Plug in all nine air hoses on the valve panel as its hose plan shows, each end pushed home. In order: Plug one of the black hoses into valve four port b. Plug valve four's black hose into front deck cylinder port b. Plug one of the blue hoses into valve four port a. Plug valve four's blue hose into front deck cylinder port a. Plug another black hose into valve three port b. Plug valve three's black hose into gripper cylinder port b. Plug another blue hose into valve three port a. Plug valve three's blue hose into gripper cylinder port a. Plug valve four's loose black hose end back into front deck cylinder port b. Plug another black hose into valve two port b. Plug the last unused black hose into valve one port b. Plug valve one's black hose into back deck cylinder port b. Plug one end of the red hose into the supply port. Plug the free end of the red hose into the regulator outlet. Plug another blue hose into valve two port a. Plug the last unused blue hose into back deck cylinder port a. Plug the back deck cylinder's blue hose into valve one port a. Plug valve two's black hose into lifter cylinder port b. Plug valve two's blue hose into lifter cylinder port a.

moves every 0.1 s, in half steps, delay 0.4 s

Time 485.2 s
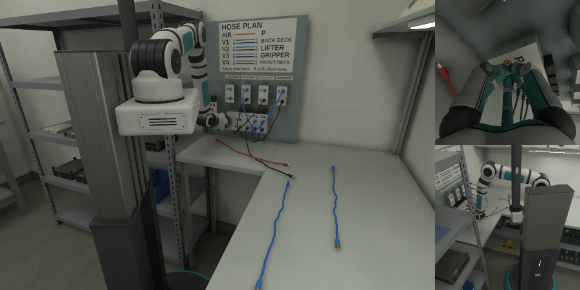C522 R512602594550531581587488452011t500486647i512496647m507511646r492511647l489496646e475485511

R490492487478518516500t500490500i510497500m507509500r494508500l490497501
R489492484480518520500r496506500
R491494486482520524500
R491494486483518527500i502499500
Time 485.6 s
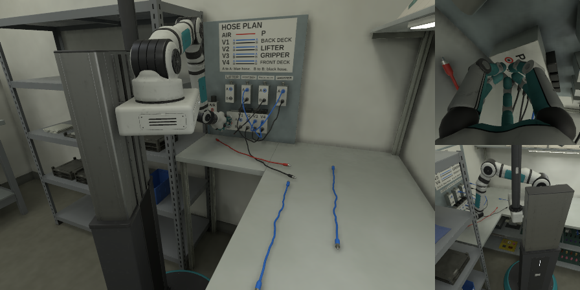C522 R512602592554541573583487446021t500481647i517494646m510515646r489515647l483494646e472481511

R491494486486516529500
R492496487489516532500
R494496488493516532500
R494496488495514534500
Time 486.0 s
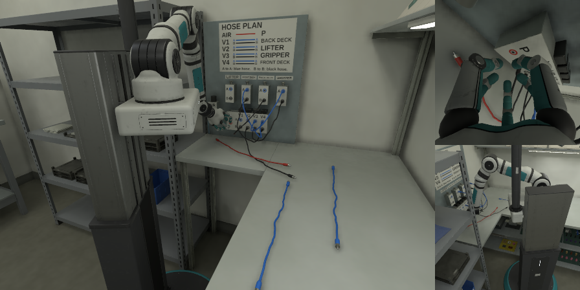C522 R509601588554562556576492436038t500473646i525492646m516522646r484522647l475492647e468471507

R494498488495514534500
R494498488498514533500
R497500488502512534500
R495502486505512534500
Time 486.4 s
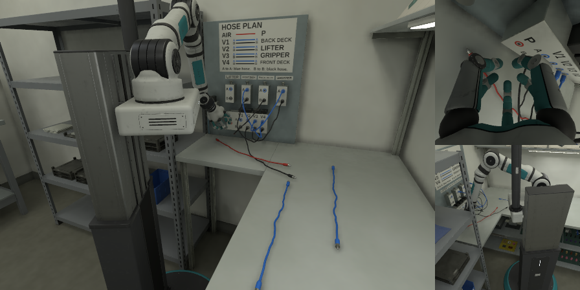C522 R507601586543578546568505427038t500473646i526491646m516522646r484522647l474492647e471465504

R495502486505512534500
R494504488508512533500
R494506488509512532500
R494508485511512533500
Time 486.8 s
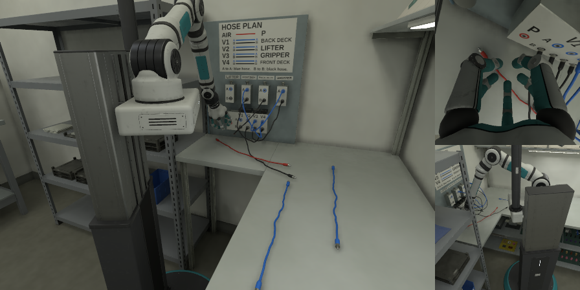C522 R506602584528586542559519421038t500473646i526491646m516522646r484522647l474492647e474463502

R494510485512512531500
R494512488515514531500
R493514490516514529500
R493512490518514526500
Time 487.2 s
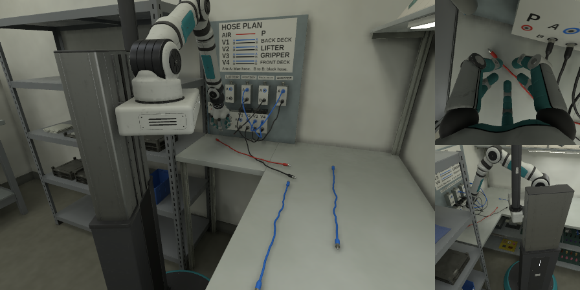C522 R504603583510588546544537418038t500473646i526491646m516522646r484522647l474492647e479462500

R494510491517514520500
R496506492514510515500
R496504495510508510500
R496502495507506508500
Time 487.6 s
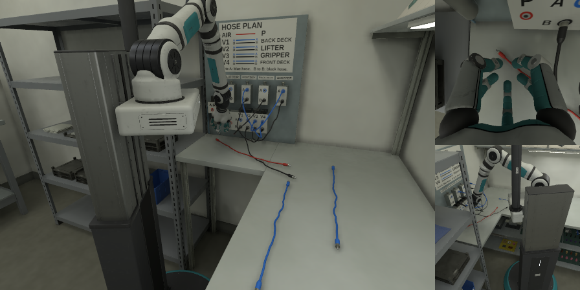C522 R502606581495582556522556420038t500473646i526491646m516522646r484522647l474492647e487465499

hold
R497500498
hold
hold
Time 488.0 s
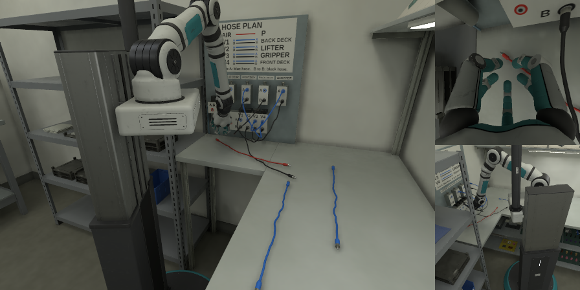C522 R502607580491577563511564424038t500473646i526491646m516522646r484522647l474492647e489467499

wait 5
R496510512t500503500i498501500m498498500r501498500l502501500
R494526528497500500500t500502499i497501499m498498499r502497499l505501498
R492542544494500501500t500505498i492503497m495494497r505493497l509503496
R493550552494502501500t500501500i499500500m499499500r501499500l501500500
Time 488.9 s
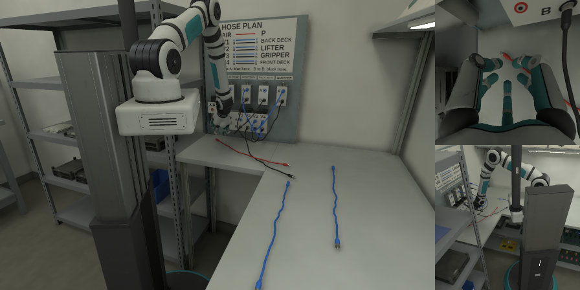C522 R502607580491577563511564424038t500473646i526491646m516522646r484522647l474492647e489467499

R494548545496502499500t500501500i498501500m499499500r501498499l502501500
R495540534t500498502i503499502m502502502r498503502l496499502
R494532518500500497500t500499501m501501501
R495524506
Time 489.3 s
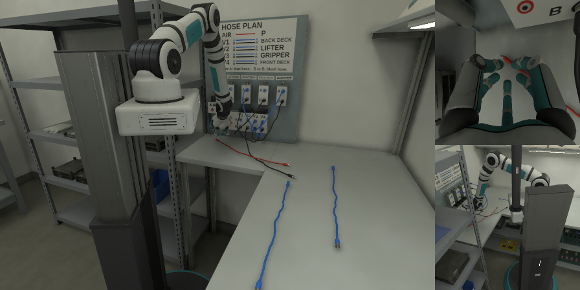C522 R500615588491579561511562422030t500476645i521493645m513519645r487518645l480493645e488477505

R498516503
R498510499t500502500i498501500m500499500r501498500l501500500
R498506496i498501499r502498499
R499504494t500505498i493502497m496495498r505494497l506502497
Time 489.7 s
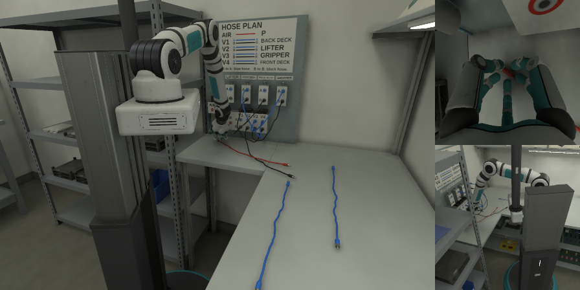C522 R499624595492580559511560421033t500475647i523492646m514520646r486519647l477493646e486486508

R499504494t500506497i491503496m494493497r506493496l509503496
R499504494t500504498i494502498m496496498r504495498l506502498
R499502494t500502499i496501499m497497499r502497499l504501499
R500502493t500502499i497501499m498498498r503497498l503501499
